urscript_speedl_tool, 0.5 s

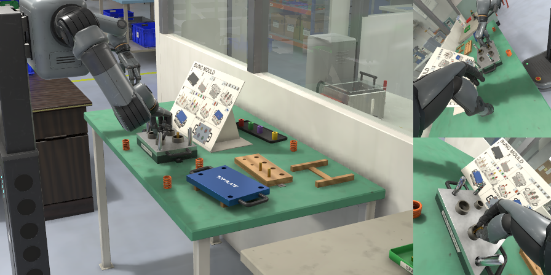R -179 745 2163, 7 100 5, 53 -8 84, 2, tips 16 37 124, 25 59 125, 6 53 123, -13 42 59. L -333 636 2512, 0 100 0, -64 0 77, 61, tips 17 -8 124, 27 -85 125, 6 -86 125, -13 -40 67. Base. Camera 828, 0 33 94, 100 1 0

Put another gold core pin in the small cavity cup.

speedl(in_tool([0.000, 0.000, 0.000, 0.00, 0.00, 0.00]), a=5) # right
rq_move(201) # right
set_thumb([-0.001, -0.021, 0.000]) # right
set_index([0.002, 0.019, 0.000]) # right
set_middle([0.000, 0.026, 0.002]) # right
set_ring([0.000, -0.002, 0.008]) # right
speedl(in_tool([0.000, 0.000, 0.000, 0.00, 0.00, 0.00]), a=5) # left
rq_move(94) # left
set_thumb([0.000, 0.000, 0.000]) # left
set_index([0.000, 0.000, 0.000]) # left
set_middle([0.000, 0.000, 0.000]) # left
set_ring([0.000, 0.000, 0.000]) # left
set_base([0.000, 0.000, 0.000])
